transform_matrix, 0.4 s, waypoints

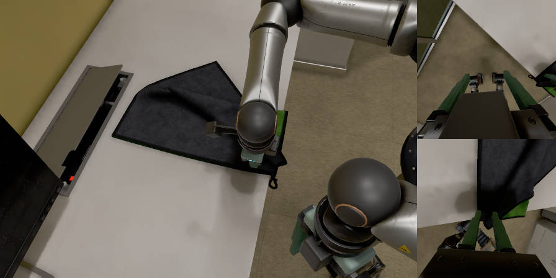R 359 -326 58, -27 -26 -93, -69 -62 37, 26. L 473 -30 212, 0 0 -100, 0 -100 0, 80. Camera 708 74 798, -30 -53 -79, -86 50 0
right matrix: 0.672 -0.689 -0.270 0.359 -0.741 -0.621 -0.257 -0.326 0.009 0.373 -0.928 0.058; gripper: 0.026
left matrix: 1.000 0.001 -0.001 0.473 0.001 -1.000 -0.001 -0.030 -0.001 0.001 -1.000 0.212; gripper: 0.080

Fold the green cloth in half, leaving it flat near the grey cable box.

right matrix: 0.503 -0.864 -0.021 0.320 -0.864 -0.502 -0.028 -0.428 0.014 0.032 -0.999 0.087
left matrix: 1.000 0.001 -0.001 0.473 0.001 -1.000 0.000 -0.031 -0.001 0.000 -1.000 0.213
